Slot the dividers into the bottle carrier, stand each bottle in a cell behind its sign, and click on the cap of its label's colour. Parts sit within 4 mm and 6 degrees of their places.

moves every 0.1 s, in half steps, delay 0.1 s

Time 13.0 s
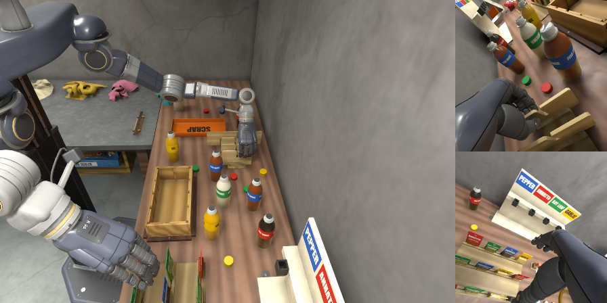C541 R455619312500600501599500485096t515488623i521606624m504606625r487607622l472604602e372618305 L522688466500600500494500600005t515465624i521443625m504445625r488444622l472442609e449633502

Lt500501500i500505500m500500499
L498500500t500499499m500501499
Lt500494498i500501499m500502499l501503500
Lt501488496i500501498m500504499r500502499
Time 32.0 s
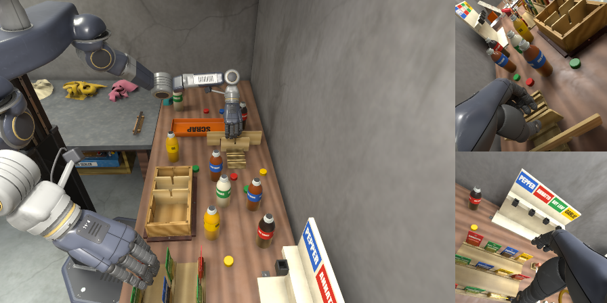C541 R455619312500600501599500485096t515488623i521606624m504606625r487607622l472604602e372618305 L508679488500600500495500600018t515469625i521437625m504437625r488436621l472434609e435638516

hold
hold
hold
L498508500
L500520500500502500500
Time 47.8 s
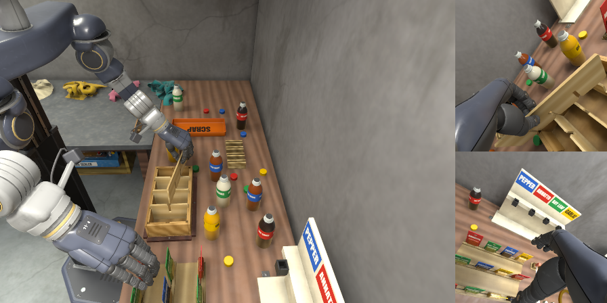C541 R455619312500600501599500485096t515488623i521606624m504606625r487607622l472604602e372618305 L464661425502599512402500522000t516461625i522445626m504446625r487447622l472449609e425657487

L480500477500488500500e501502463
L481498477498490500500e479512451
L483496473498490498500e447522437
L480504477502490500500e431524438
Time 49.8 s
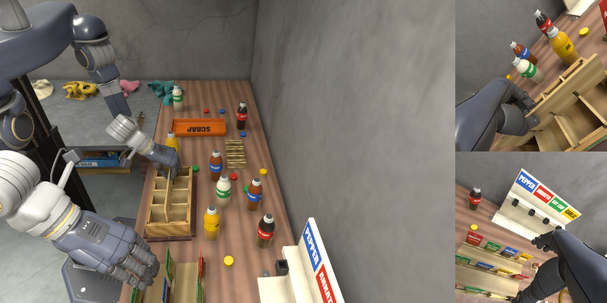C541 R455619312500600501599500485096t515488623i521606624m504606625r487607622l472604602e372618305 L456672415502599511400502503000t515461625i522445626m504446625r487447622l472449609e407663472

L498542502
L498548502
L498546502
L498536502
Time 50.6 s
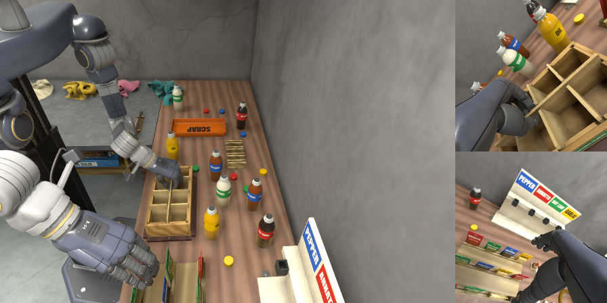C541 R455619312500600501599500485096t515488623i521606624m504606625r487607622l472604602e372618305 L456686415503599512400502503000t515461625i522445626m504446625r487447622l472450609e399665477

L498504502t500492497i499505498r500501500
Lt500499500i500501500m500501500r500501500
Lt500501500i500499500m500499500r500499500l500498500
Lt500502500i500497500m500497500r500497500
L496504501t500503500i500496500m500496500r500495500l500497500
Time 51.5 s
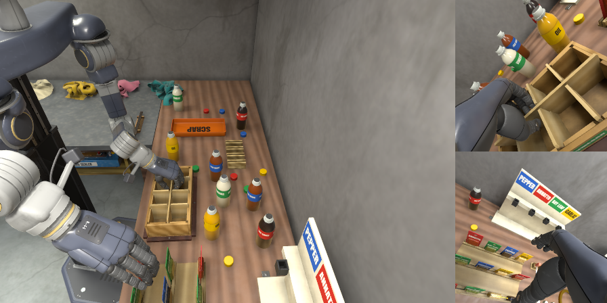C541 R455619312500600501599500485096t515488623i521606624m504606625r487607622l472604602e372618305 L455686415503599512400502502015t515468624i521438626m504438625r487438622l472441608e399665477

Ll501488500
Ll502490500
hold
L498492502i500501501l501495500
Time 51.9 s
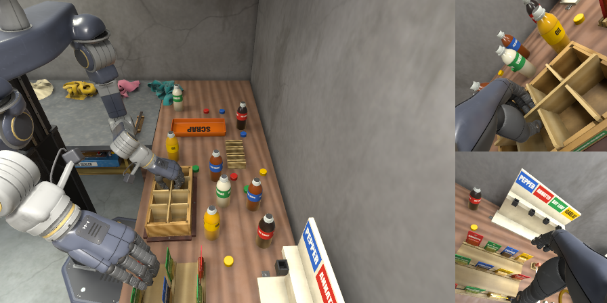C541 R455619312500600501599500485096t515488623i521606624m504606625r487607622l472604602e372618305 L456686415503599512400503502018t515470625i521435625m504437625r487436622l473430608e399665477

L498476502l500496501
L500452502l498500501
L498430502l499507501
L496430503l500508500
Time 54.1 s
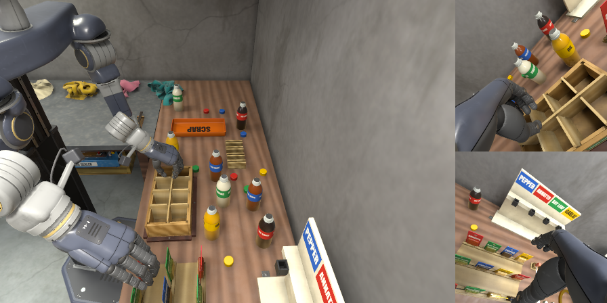C541 R455619312500600501599500485096t515488623i521606624m504606625r487607622l472604602e372618305 L456669415502599511400502503021t515471625i521434626m504436625r487437622l473434609e408663471

Lt500534499i502466498m502465501r502524461l506525476
Lt501528496m502472499r502513458l505522460
Lt501516496i501485497m501481497r501502469l502510466
Lr500498485l500501481
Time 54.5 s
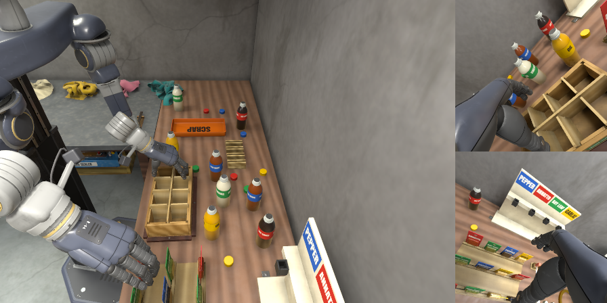C541 R455619312500600501599500485096t515488623i521606624m504606625r487607622l472604602e372618305 L456669415502599511400502503094t515508624i523398625m506400627r490461576l479462574e408663471

Ll500500494
Lr500500498l501500498
Lr500500499l501500498
hold
Ll500500498
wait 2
Ll500499499e486502490
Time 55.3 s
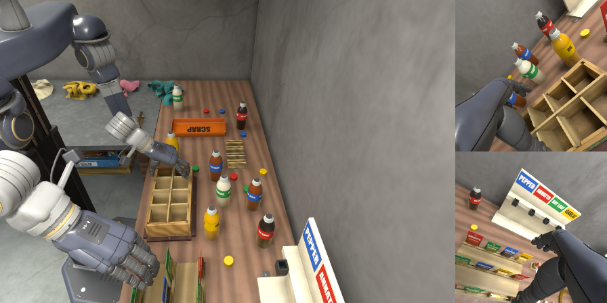C541 R455619312500600501599500485096t515488623i521606624m504606625r487607622l472604602e372618305 L456669415502599511400502503096t515512623i524394624m506394625r490460566l479462561e408663471

Le475504486
L498498500e475502486
Le477500488
Le477502488
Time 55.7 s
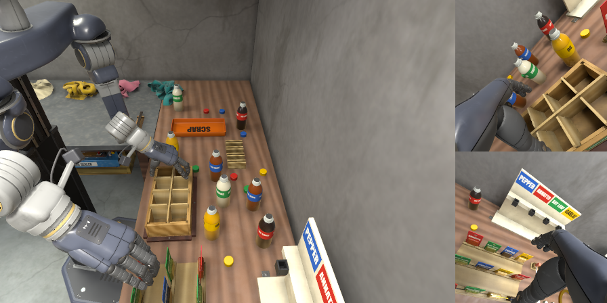C541 R455619312500600501599500485096t515488623i521606624m504606625r487607622l472604602e372618305 L456669415502599511400502503096t515512623i524394624m506394625r490460566l479461560e403664469

Le480502490
Le480502490
Le479500488
Le479500488
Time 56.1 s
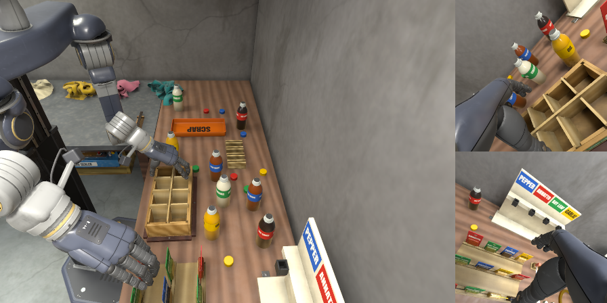C541 R455619312500600501599500485096t515488623i521606624m504606625r487607622l472604602e372618305 L456669415502599511400502503096t515512623i524394624m506394625r490460566l479461560e399664467

Le479498488
Le479498488
Le477498488
Le477498486
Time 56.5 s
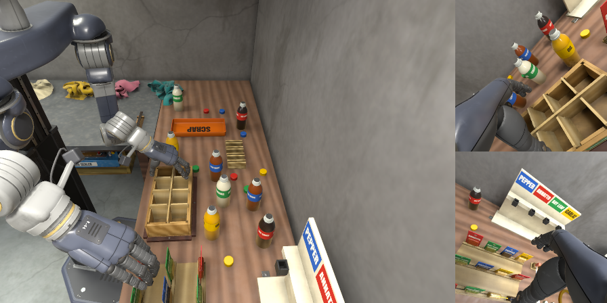C541 R455619312500600501599500485096t515488623i521606624m504606625r487607622l472604602e372618305 L456669415502599511400502503096t515512623i524394624m506394625r490460566l479461560e394664464

Le475498484
Le474496482
Lt500498501i500502501m500501500e472494483
L498498511500504500500t500485501i500512501m500510500
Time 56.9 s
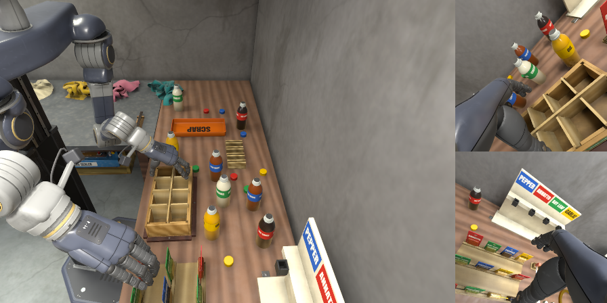C541 R455619312500600501599500485096t515488623i521606624m504606625r487607622l472604602e372618305 L456669415502599511400502503096t515512623i524394624m506394625r490460566l479461560e389663461

L496498521500510500500t500483501i500514501m500512500
L495496540498518502500i500511500m500512500
L492492556497526505500t500488500i500510500m500512500
L490488567497532505500t500486500i500511500m500512500
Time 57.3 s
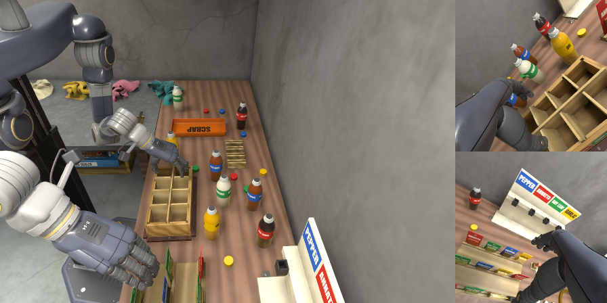C541 R455619312500600501599500485096t515488623i521606624m504606625r487607622l472604602e372618305 L455668419502599511401501510074t515496624i524408626m506406625r490460566l479461560e387664465

L491488571496536503500i500511500m501512500
L491488571496538503500t500496500i500509500m501511500
L489488573497538505500t500498500i500505500m500505500
L489488573497538505500t500501500i500501500m499500500e492490579
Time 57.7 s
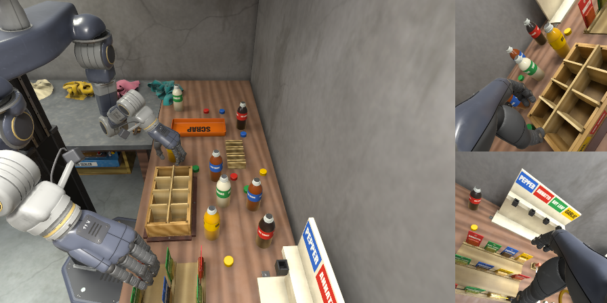C541 R455619312500600501599500485096t515488623i521606624m504606625r487607622l472604602e372618305 L454666434502600508407499536046t515483624i523422626m507421625r490460566l479461560e389665484

L489488573497538505500t500492499i500504499m500503499r500500498l500500498
L489488571496538503500t500499500i500501500m500502500r500500499l500500499
L489490571494536503500t500495500i500504500m500503500
L487492572496538503500t500503500i500499500m500500501r500500501l500500501
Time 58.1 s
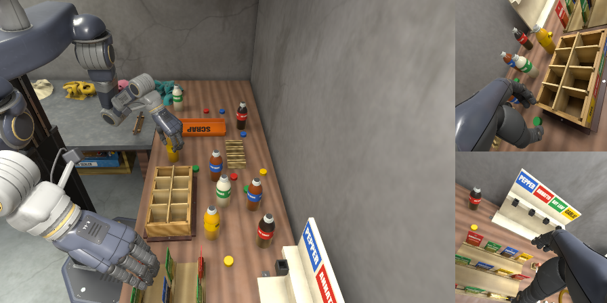C541 R455619312500600501599500485096t515488623i521606624m504606625r487607622l472604602e372618305 L452663450501600505421498561039t515479624i523426625m506425625r490460565l478461559e385662499

L487492572496538503500t500502500e487492517
L488494569496538503500e497490525
L490498567496536503500e498478553
L492502554496530501500e495472560
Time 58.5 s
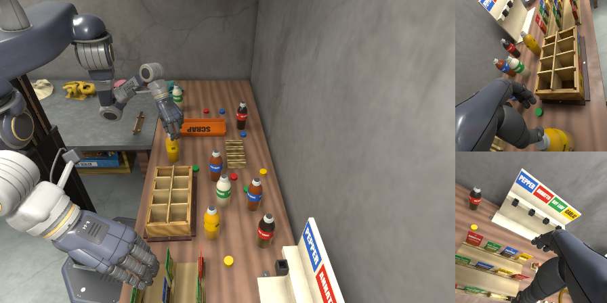C541 R455619312500600501599500485096t515488623i521606624m504606625r487607622l472604602e372618305 L450662465501600502441499581041t515481624i523425625m506425626r490460566l478461560e381659505

L495504538496520501500e493480538
L495506519498510500500
L497504507500504500500
hold
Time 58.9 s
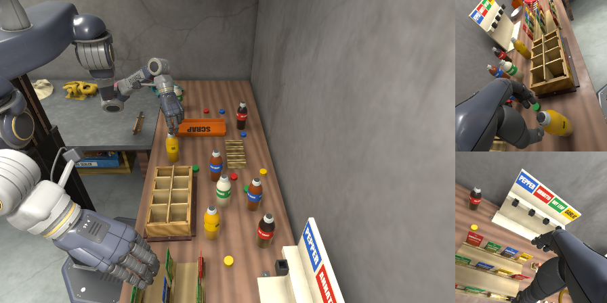C541 R455619312500600501599500485096t515488623i521606624m504606625r487607622l472604602e372618305 L449662474500600500455500589041t515481624i523425625m506425626r490460566l478461560e380655513

hold
hold
L496510501
L496520501t500496500i500504500m500505499
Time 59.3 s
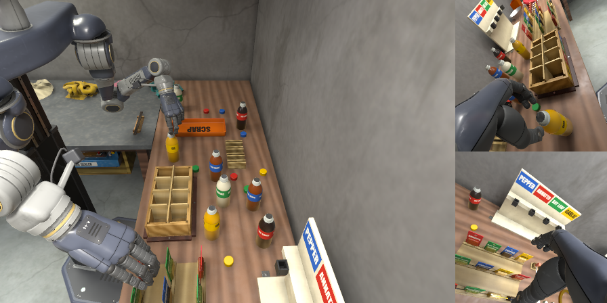C541 R455619312500600501599500485096t515488623i521606624m504606625r487607622l472604602e372618305 L449663474500600500456500590041t515481624i523425625m506425626r490460566l478461560e380655513

L498530500t500495500m500506499
L498536502i500504500m500505500
L498532502t500496500i500504500m500504500
L498522500t500497500i500504500m500504500
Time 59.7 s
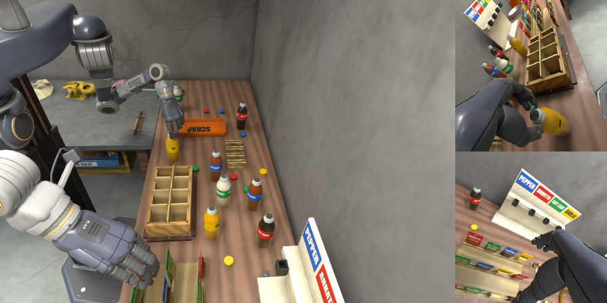C541 R455619312500600501599500485096t515488623i521606624m504606625r487607622l472604602e372618305 L449669474500600500456500590032t515477624i523429625m506430625r490460566l478461560e375656510

L498512500t500497500i500504500m500505500
Lt500496500i500504500m500505500
Lt500501500i500504500m500500501
Li500504500m500499500
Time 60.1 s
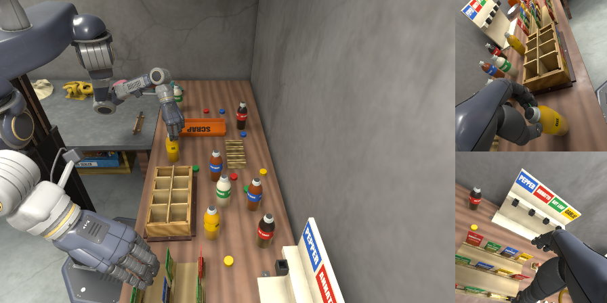C541 R455619312500600501599500485096t515488623i521606624m504606625r487607622l472604602e372618305 L449672474500600500456500590025t515475624i523434625m506435626r490460566l478461560e373656509

Li500502500
Lt500493499m500504499l501500499
Lt501490498i500502499m500505498r500500497l501500498
Lm500505498l501500497
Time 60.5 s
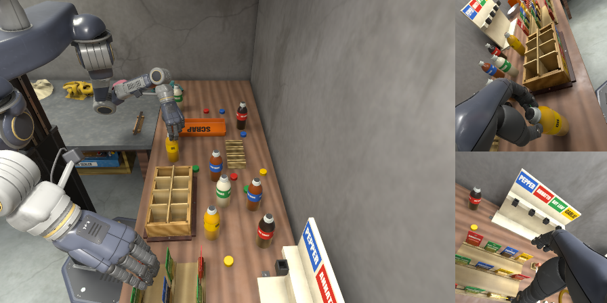C541 R455619312500600501599500485096t515488623i521606624m504606625r487607622l472604602e372618305 L449672474500600500456500590025t515475624i524436626m506435625r490460566l478461560e373656509

Lt501490498i499504499r500500497
Lt500491498r500500497l501500497
L498500502m500504499r500500497
R498490502e500492500 L498492502l500500498e504494497
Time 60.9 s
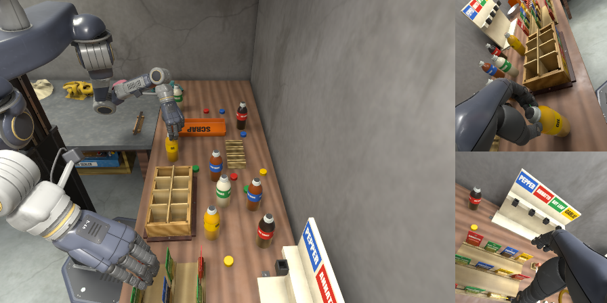C541 R455619312500600501599500485096t515488623i521606624m504606625r487607622l472604602e372618305 L449672474500600500456500590023t515474624i524436625m506436625r490460562l479461556e373656509

R498476502e500476500 L498478500r500499498l500499498e502480498
R496460503e502462500 L498462500t501491498i499505498m500504499r500499498e504466499
R496450501e504454497 L498448500500500500500t501490498i499506498m500505499l500499498e508462501
R496450501e504454497 L498448500t501488497r500499498e508460501
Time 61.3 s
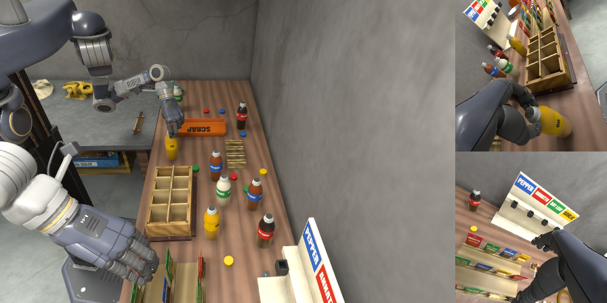C541 R456614312500600501599500485096t515488623i521606624m504606625r487607622l472604602e373613305 L449667474500600500456500590022t515473624i523436625m506437625r490459559l479460553e374652509

R498454500e502456500 L498454500t501487497i499507498m500506498l500499499e504460501
R498460502e502460500 L498458502t502486497l500499499e502460500
R498460502e500462500 L496458503r499499499e500460500
R498460502e500460500 L496458501m499507497e502460500
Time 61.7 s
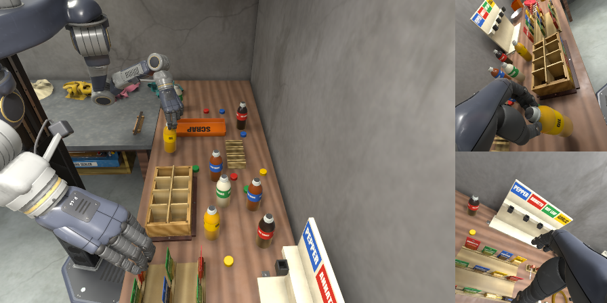C541 R455604312500600501599500485096t515488623i521606624m504606625r487607622l472604602e373604305 L449657474500600500456500590021t515473624i523436625m507437625r490459557l478459552e375643509

R496460503e500460500 L498460500e500460500
R496464501e498464502 L498464502e498458500
R498474500e497472505 L498474502e494460499
R498488502 Lm500506498r500499499l500500499e494478499
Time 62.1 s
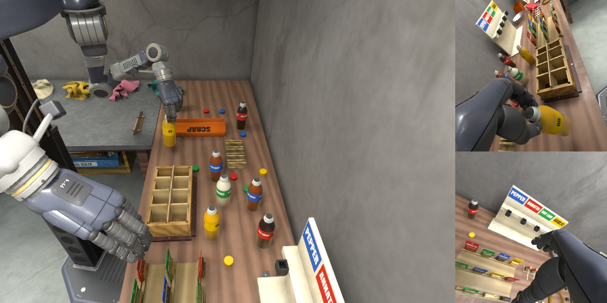C541 R455595312500600501599500485096t515488623i521606624m504606625r487607622l472604602e373595305 L449648474500600500456500590021t516472624i523436625m506437625r490458557l478459552e374634509

L498496500
hold
R498496500
hold
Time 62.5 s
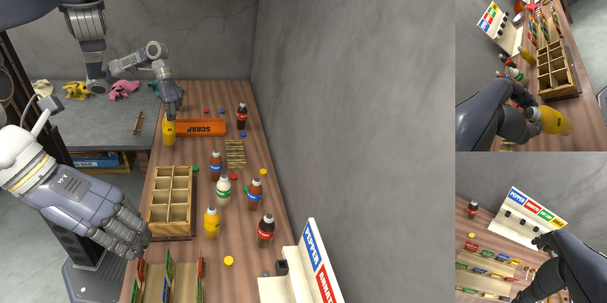C541 R455594312500600501599500485096t515488623i521606624m504606625r487607622l472604602e372593305 L449647474500600500456500590021t516472624i523436625m506437625r490457556l478459551e374631509

hold
L495496487500498500500t500487497
L496496466500496498500
L495496440499494496500
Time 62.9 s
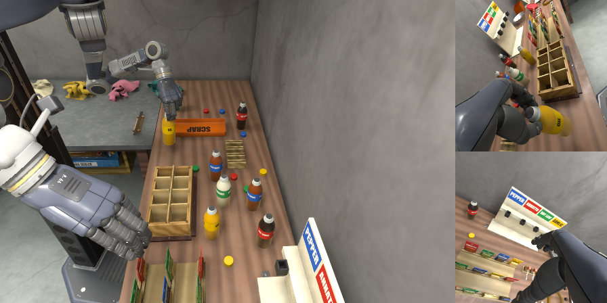C541 R455594312500600501599500485096t515488623i521606624m504606625r487607622l472604602e372593305 L449647473500600500455500589021t516472624i523436625m506437625r490457556l478459551e374631509

L495496418499494496500
L494496403499492494500
L495496397497490494500
L494494401497490494500
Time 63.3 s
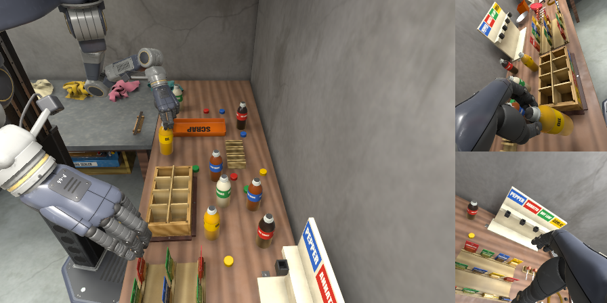C541 R455594312500600501599500485096t515488623i521606624m504606625r487607622l472604602e372593305 L448647456503600500451501587021t515472624i523436625m506437625r490457556l478459551e375632506

L494494412497492494500
L496494434499494496500
L496496458500496498500
L497498482
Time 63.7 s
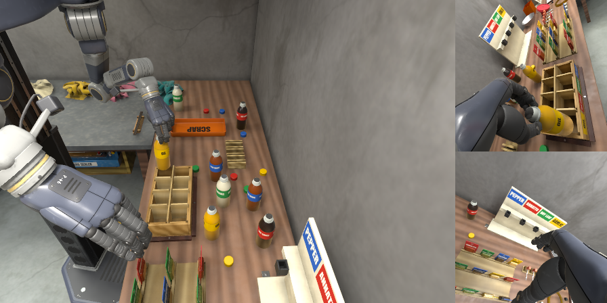C541 R456594312500600501599500485096t515488623i521606624m504606625r487607622l472604602e372593305 L447646436506600499446504584021t515472624i523436625m506437625r490457556l478459551e381636501

L497498496
hold
hold
L499508504499500496500
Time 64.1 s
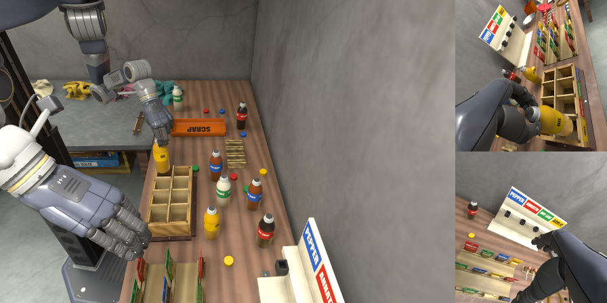C541 R455594312500600501599500485096t515488623i521606624m504606625r487607622l472604602e372593305 L447646433507600499445504583021t515472624i523436625m506437625r490457556l478459551e382636499

L497520507499500492500e491482549
L495530507e491480550
L495536505500500498500
L496546503
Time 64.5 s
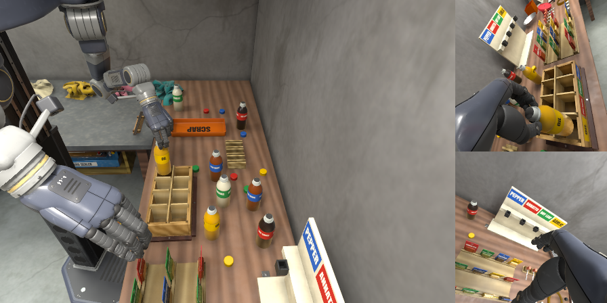C541 R455594312500600501599500485096t515488623i521606624m504606625r487607622l472604602e372593305 L447650434510600499445506583021t515472624i523436625m506437625r490457556l478459551e380633507

L498556502
L498560502
L496556503t501490497i499506498m500505498
L497542505t500497499i500502499m500502499
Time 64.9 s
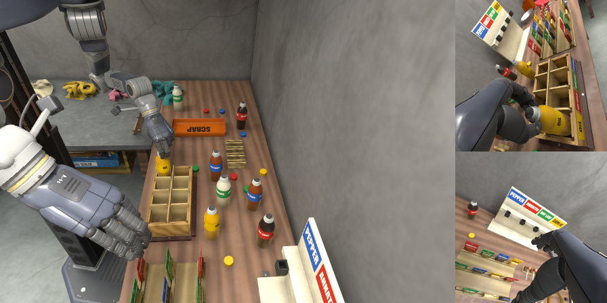C541 R455594312500600501599500485096t515488623i521606624m504606625r487607622l472604602e372593305 L447662434510599499445506583021t515472624i523436625m506437625r490457556l478459551e378630513

L497526505t500501500i500499500m500499500
L498512502t500502500i500498500m500497500
L498504500t500503500i500497500m500496500
Lt500504500i500496500m500496500
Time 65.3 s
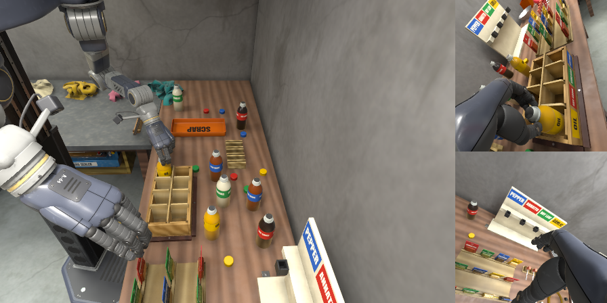C541 R455594312500600501599500485096t515488623i521606624m504606625r487607622l472604602e372593305 L447669434510599499445507583024t515474624i524434625m506436625r490457556l478459551e377629515

Lt500506500i500492500m500493500r500502503l500501504
Lt500504500i500495500m500494500r500502506l500501503
Lt500502500r500502506l501502505
L498496502t500502500i500498500m500496500r500500502l501500503
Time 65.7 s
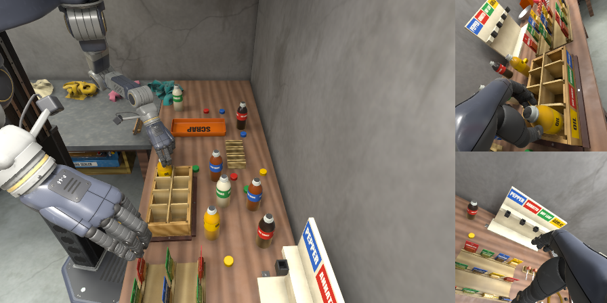C541 R455594312500600501599500485096t515488623i521606624m504606625r487607622l472604602e372593305 L447670434510599499445507583037t515479624i524427625m506428625r490459559l478460553e377629515

L498484502r500500502l500500503
L498470502r500501503l500500503
L498452502l500500502
L498438502r500500502e510508488
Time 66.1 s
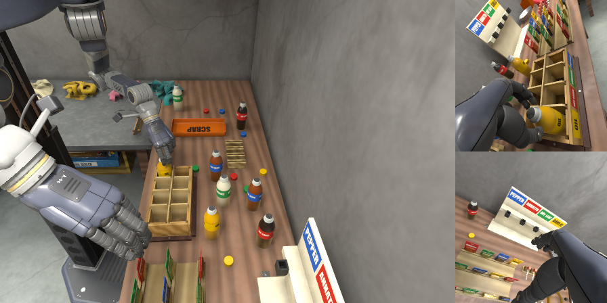C541 R455594312500600501599500485096t515488623i521606624m504606625r487607622l472604602e372593305 L447666434510599499445507583041t514481624i524425625m506425625r490460563l478460558e377629514

L498446502l501500501e512510486
L498462502
L498480502r500500501
Ll500501500
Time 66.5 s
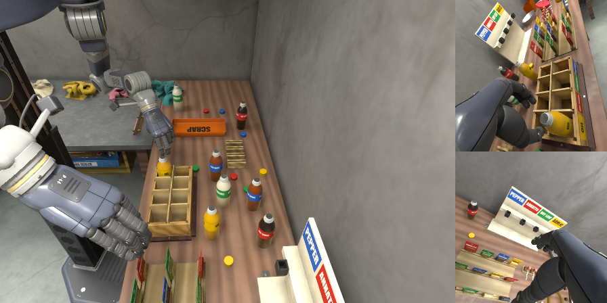C541 R455594312500600501599500485096t515488623i521606624m504606625r487607622l472604602e372593305 L447655434510599499445507583041t514481624i524425625m506424625r490460565l479460559e379631511

hold
hold
L498500500
L495502495498500500500
L493504485495500505500
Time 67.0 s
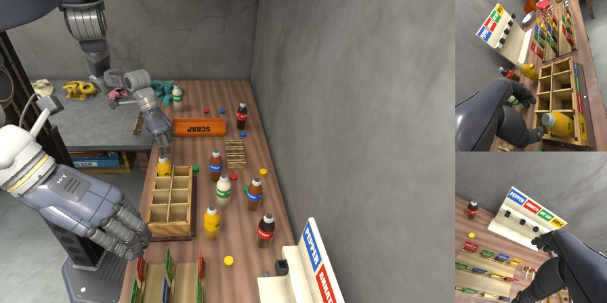C541 R455594312500600501599500485096t515488623i521606624m504606625r487607622l472604602e372593305 L447655434510599499445507583041t514481624i524425625m506424625r490460566l479461559e379632511

L491508475492500510500e495510474
L489510461488498512500e493514463
L489508449484498513500e496516456
L488506437482500513500e503520449
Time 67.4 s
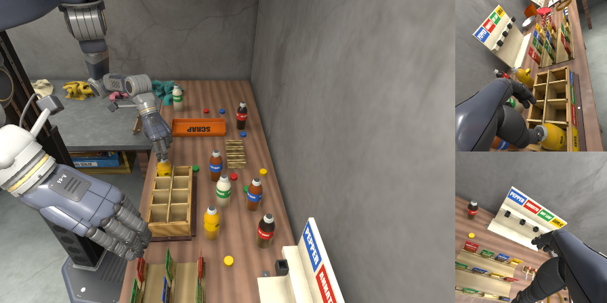C541 R455594312500600501599500485096t515488623i521606624m504606625r487607622l472604602e372593305 L445657426503600492444508582041t514481624i524425625m506424625r490460566l479461559e379633506

L492500426481502516500e509520441
L499492419478502514500e519518436
L509484415478502512500e526516434
L516476414479504510500e538514432
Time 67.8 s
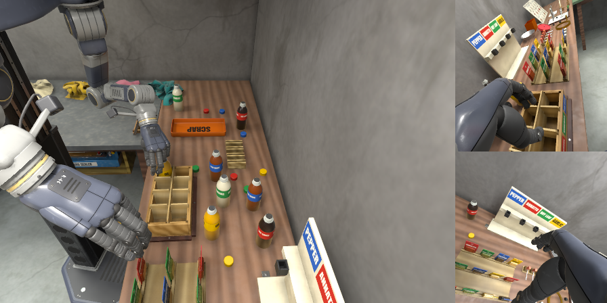C541 R455594312500600501599500485096t515488623i521606624m504606625r487607622l472604602e372593305 L444656409491597477444514581042t515481624i524425625m506424625r490460566l479461559e381638493

L527468416481504506500
L539466424484506503500
L549464434488506500500e574500452
L560466448493504495500e586494468
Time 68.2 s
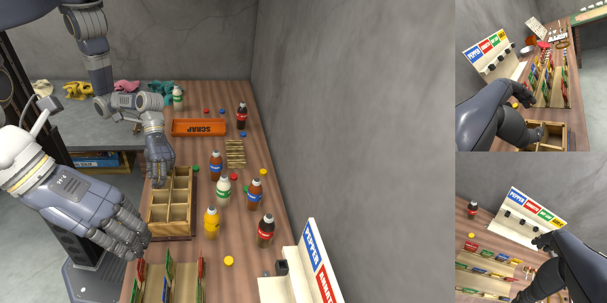C541 R455594312500600501599500485096t515488623i521606624m504606625r487607622l472604602e372593305 L450649390486593465446522581042t515481624i524425625m506424625r490460566l479461559e391640479

L573472466499504492500e594488480
L576480484504504491500e592482491
L580492503510500490500e589476506
L583502521515498491500e585472521
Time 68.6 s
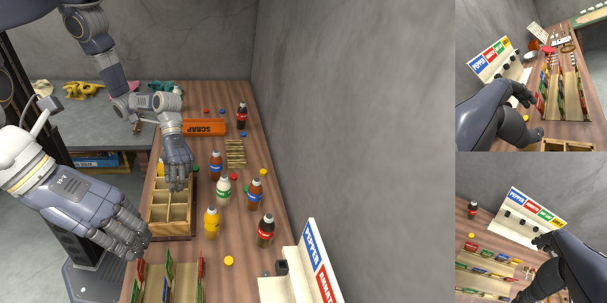C541 R456594312500600501599500485096t515488623i521606624m504606625r487607622l472604602e372593305 L467644383490594467450524583042t515481624i524425625m506424625r490460566l479461559e411637474

L585508539517496493500e581468530
L586516555519494492500e572466537
L580520567521492494500e561466542
L572522572521492494500e551466543
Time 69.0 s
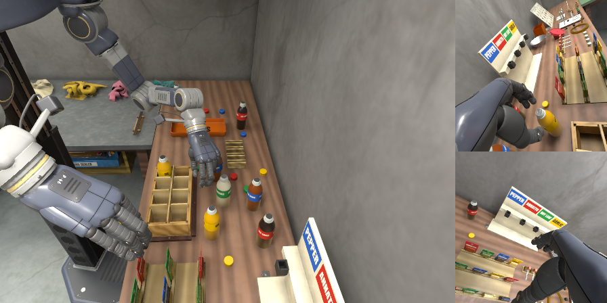C541 R456594312500600501599500485096t515488623i521606624m504606625r487607622l472604602e372593305 L487648393496598480448515584042t515481624i524425625m506424625r490460566l479461559e429631480

L565522573522490496500e542466541
L552520570520490496500e533470537
L540516562516492497500e524476532
L529512547510494500500e517482523
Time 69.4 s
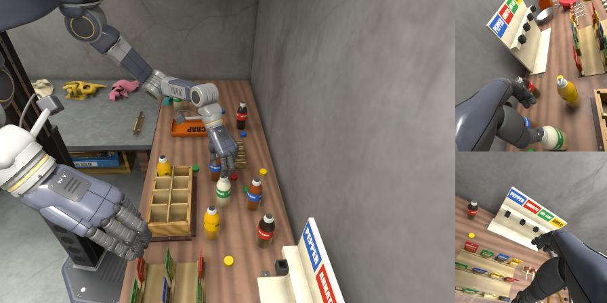C541 R456594312500600501599500485096t515488623i521606624m504606625r487607622l472604602e372593305 L500653408500600496443503582042t515481624i524425625m506424625r490460566l479461559e438624489

L516506530506496501500e510488512
L505500513e505494505
hold
L498500502
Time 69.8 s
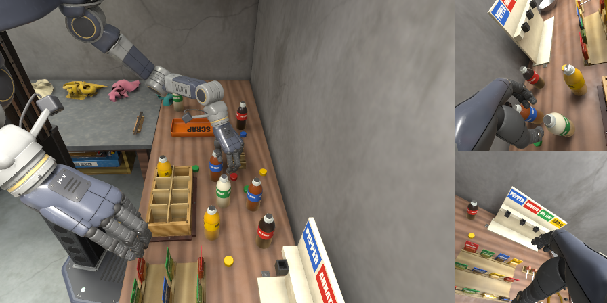C541 R455594312500600501599500485096t515488623i521606624m504606625r487607622l472604602e372593305 L504654414500600500441500580042t515481624i524425625m506424625r490460566l479461559e440621493

hold
hold
L498506502
L498518502
L498536500
